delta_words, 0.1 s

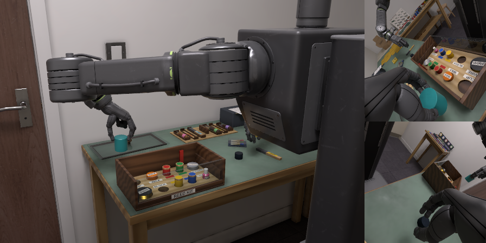R 272 421 1103, -2 100 2, -75 0 -66, 25, tips 13 21 104, 20 58 105, 6 59 105, -8 34 56, -18 33 50. L -198 356 946, -5 100 0, -96 -5 -27, 36, tips 13 -15 104, 20 -64 105, 5 -64 105, -8 -33 51, -18 -33 46. Base. Camera 500, 0 31 95, 100 0 0

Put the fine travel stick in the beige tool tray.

R right 52 down 15 away 26 tipnear 1 cw 6 tipright 1 open 1t500500500i500499500m500499500r499500500l500500500 L right 28 up 7 near 36 tipnear 1 cw 22 close 15t501486497i499509499m500507498r500500498l500500499
